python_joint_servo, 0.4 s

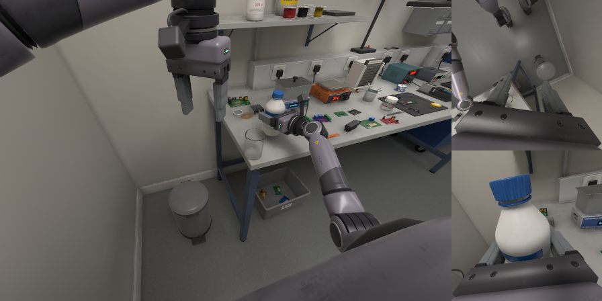R joints 28 17 12 75 -122 38 -47, 671 -388 954, 97 19 -18, 20 -98 1, 76. L joints 113 -13 -88 49 -70 102 -155, 448 -83 1144, 0 0 -100, 64 77 0, 62. Torso joints 391. Camera 138 -26 1321, 70 -23 -68, -31 -95 0
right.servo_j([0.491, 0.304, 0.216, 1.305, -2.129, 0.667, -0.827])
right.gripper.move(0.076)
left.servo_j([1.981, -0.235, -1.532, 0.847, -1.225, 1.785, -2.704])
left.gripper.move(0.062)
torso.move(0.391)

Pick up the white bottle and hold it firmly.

right.servo_j([0.305, 0.338, 0.286, 1.566, -2.082, 0.776, -0.767])
right.gripper.move(0.067)
left.servo_j([1.981, -0.232, -1.531, 0.851, -1.225, 1.785, -2.702])
